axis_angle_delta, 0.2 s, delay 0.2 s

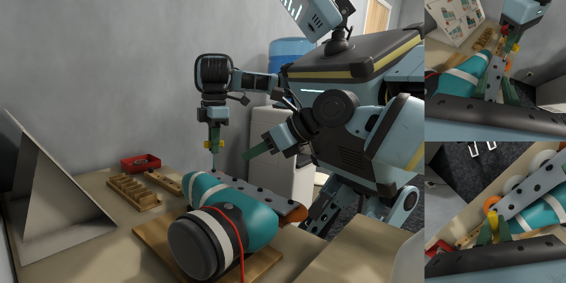R 530 10 165, 0 0 -100, 8 100 0, 15. L 486 143 184, 44 -69 -58, -84 -54 1, 30. Base. Camera 770 632 357, -34 -91 -25, -94 35 1

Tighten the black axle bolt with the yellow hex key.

right position: 0.1 -0.1 -0.2; rotation: -0.01 -0.01 -1.00 53.1; gripper: 0.0
left position: 0.0 0.0 0.0
base: 0.0 0.0 0.0
